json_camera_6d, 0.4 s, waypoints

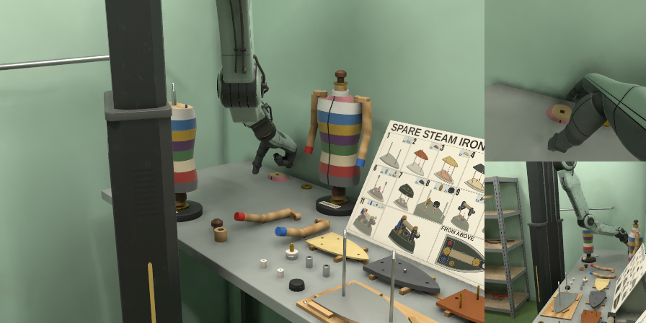R 97 15 1973, -16 79 60, 89 -14 43, 68, tips 19 -3 149, 19 115 150, 8 52 89, -14 49 80. Base. Camera 598, -2 -96 -27
{"arm": {"position": [0.097, 0.015, 1.973], "rotation": [-0.425, -0.600, 0.677, 0.891, -0.144, 0.431], "gripper": 0.068, "thumb": [0.019, -0.003, 0.149], "index": [0.019, 0.115, 0.150], "middle": [0.008, 0.052, 0.089], "ring": [-0.014, 0.049, 0.080]}, "base": [0.000, 0.000, 0.000]}

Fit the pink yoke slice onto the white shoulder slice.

{"arm": {"position": [0.094, 0.040, 1.984], "rotation": [-0.425, -0.605, 0.673, 0.890, -0.146, 0.431], "gripper": 0.067, "thumb": [0.019, -0.001, 0.149], "index": [0.019, 0.115, 0.150], "middle": [0.008, 0.052, 0.090], "ring": [-0.014, 0.049, 0.080]}, "base": [0.000, 0.000, 0.000]}
